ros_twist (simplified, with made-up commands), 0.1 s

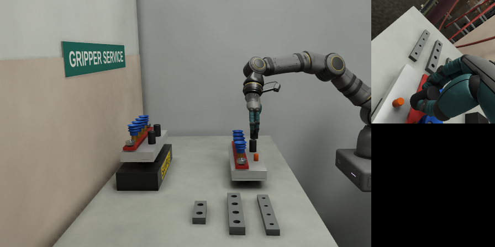R 543 248 164, 0 0 -100, 20 98 0, 15, tips 13 24 104, 21 50 105, 6 54 105. Base. Camera 657 1385 413, 9 -98 -20, -100 -9 -3

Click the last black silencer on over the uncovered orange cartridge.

twist: {linear: {x: -0.005, y: 0.014, z: -0.088}, angular: {x: 0.00, y: 0.01, z: 0.31}}
gripper: {position: 0.000}
thumb: {thumb_x: 0.000, thumb_y: 0.000, thumb_z: 0.000}
index: {index_x: 0.000, index_y: 0.000, index_z: 0.000}
middle: {middle_x: 0.000, middle_y: 0.000, middle_z: 0.000}
cmd_vel: {linear: {x: 0.000, y: 0.000}, angular: {z: 0.00}}
